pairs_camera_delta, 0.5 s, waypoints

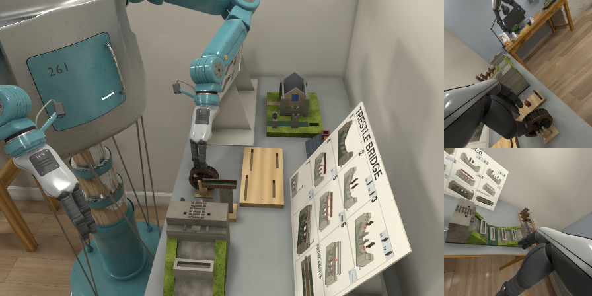R -275 118 712, 4 77 63, 69 44 -58, 96, tips 15 -12 123, 21 106 124, 4 106 125. L -52 26 996, 4 78 62, 9 -62 78, 29, tips 15 -25 124, 21 -69 125, 4 -69 126. Base. Camera 768, -4 -77 -63

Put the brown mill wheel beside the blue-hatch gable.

L: position x=+1 y=+18 z=+15 rotation rx=-0.6 ry=+0.5 rz=+0.3 thumb thumb_x=+0 thumb_y=-2 thumb_z=+0 index index_x=+0 index_y=+1 index_z=+0 middle middle_x=+0 middle_y=+1 middle_z=+0
